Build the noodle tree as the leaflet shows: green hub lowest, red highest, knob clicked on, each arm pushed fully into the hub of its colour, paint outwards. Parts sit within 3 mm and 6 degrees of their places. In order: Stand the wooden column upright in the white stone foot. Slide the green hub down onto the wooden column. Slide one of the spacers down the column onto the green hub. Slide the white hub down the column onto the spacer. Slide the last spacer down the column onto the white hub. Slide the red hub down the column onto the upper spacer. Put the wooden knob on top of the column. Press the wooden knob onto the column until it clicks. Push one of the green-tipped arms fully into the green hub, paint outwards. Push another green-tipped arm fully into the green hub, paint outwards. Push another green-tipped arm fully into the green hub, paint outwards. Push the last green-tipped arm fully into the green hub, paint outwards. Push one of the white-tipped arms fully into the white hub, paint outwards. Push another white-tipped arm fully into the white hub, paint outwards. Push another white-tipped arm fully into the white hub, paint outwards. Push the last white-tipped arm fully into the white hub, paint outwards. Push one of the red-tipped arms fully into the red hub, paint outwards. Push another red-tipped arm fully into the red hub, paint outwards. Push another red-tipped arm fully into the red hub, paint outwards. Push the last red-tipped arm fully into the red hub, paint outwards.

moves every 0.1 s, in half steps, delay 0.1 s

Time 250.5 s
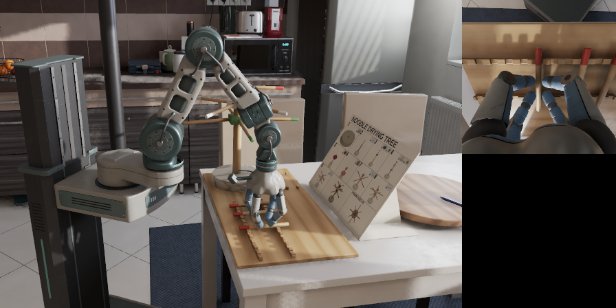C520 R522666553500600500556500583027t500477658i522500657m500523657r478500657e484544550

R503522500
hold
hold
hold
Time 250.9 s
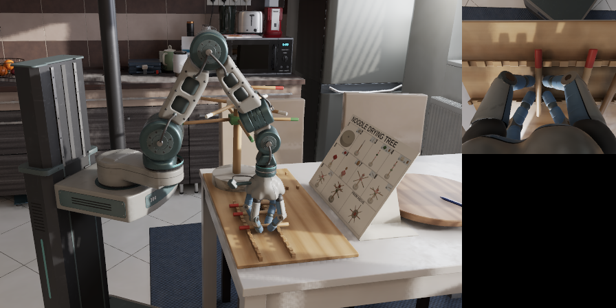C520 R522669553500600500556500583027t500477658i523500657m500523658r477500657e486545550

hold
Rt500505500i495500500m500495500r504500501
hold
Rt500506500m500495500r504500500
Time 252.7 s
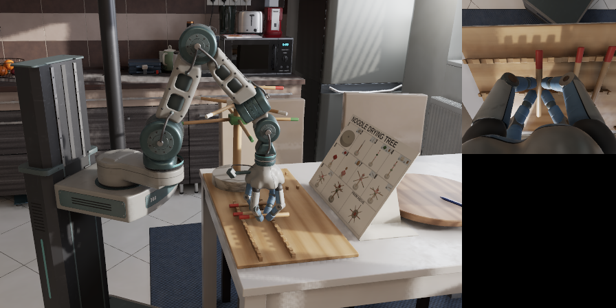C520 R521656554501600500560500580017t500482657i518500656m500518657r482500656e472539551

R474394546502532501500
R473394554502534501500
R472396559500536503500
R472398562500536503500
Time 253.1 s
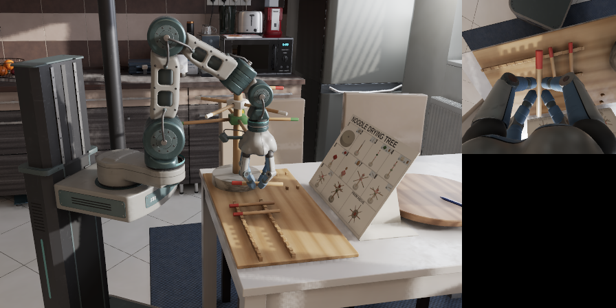C520 R515633565501600500577499564017t500482657i518500656m500518657r482500656e452537552

R474398566500536503500
R474400570500534503500
R473406574500534503500
R473410582500534503500
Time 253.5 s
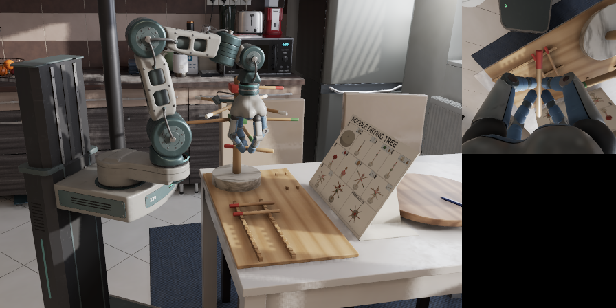C520 R508611579501600500590499543017t500482657i518500656m500518657r482500656e443538554

R471416588500534503500
R469422594500534503500
R468430598503534502500
R469436604502532501500
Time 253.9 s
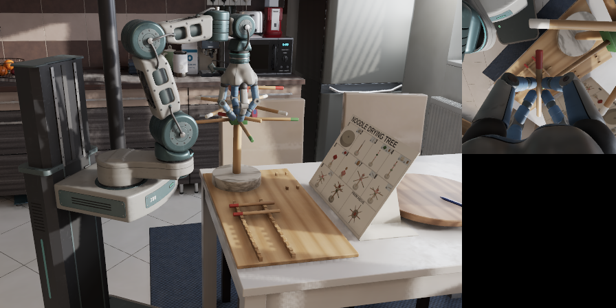C520 R501593597501600499598499519017t500482657i518500656m500518657r482500656e444539559

R469440606500532503500
R470444609500532503500
R469448611502532501500
R472452613502532501500
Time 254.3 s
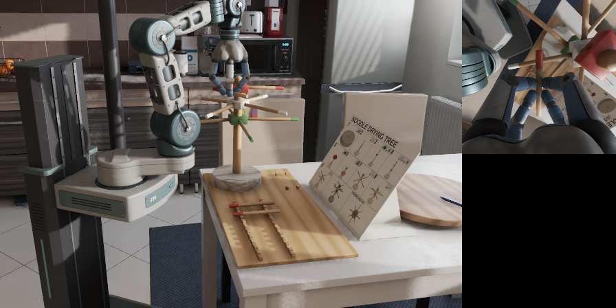C520 R494580619500600499600500496017t500482657i518500656m500518657r482500656e449538572

R475458618502532501500
R482468623502532501500
R490482626502532501500
R502500626502534501500
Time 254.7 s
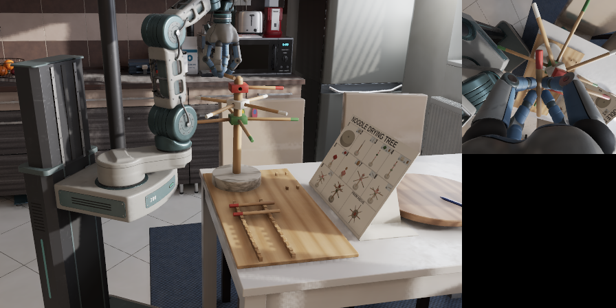C520 R489571644500600500596500472017t500482657i518500656m500518657r482500656e455536592

R516524623500532500500
R527544612500528500500
R535556590501524498500
R537556562503520500500
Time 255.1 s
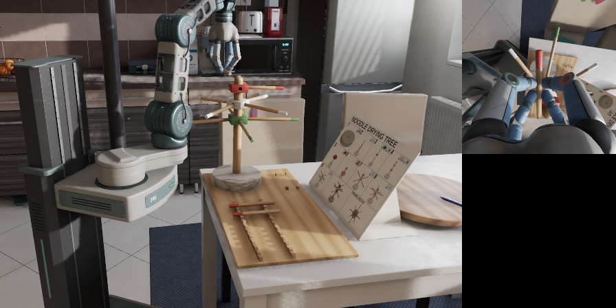C520 R492576668500600499588500452017t500482657i518500656m500518657r482500656e461539611

R533546526503514500500
R527534500503508500500
R519518484501504498500
R511508481m501486493
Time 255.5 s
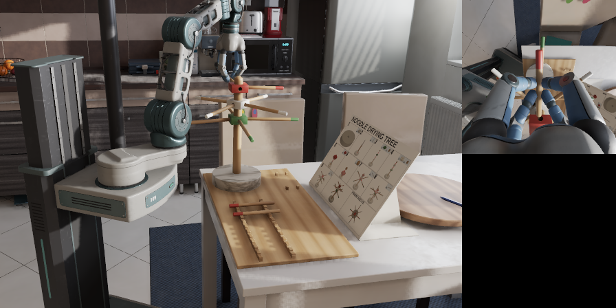C520 R498584672500600500583500444017t500482657i518500656m500518657r482500656e463540613

Rm501486493
Rm501486493
Rm501486493
Rm501486493
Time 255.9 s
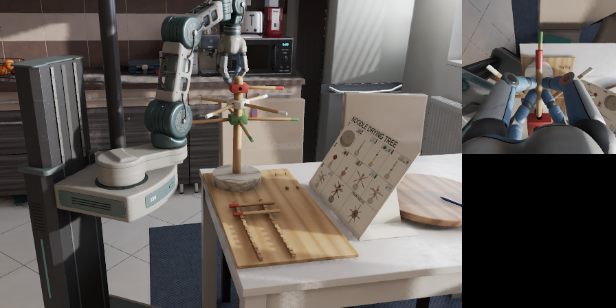C520 R498585670501600500583499444017t500482657i518500656m500518657r482500657e463539611

Rm501486493
Rm501486493
Rm501486493
Rm501486493
Rm502486493
R502500497m502486493
R503500492502498501500m502486493
R505502489m502486493
R505502489m502486493
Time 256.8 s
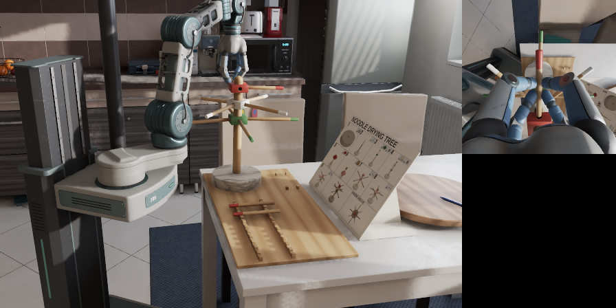C520 R498584669501600500583500445017t500482657i518500656m500518657r482500657e463539610

R505502489499500502500m502486493
R504502488m502486493
R505502486m502486493
R505502489m502486493
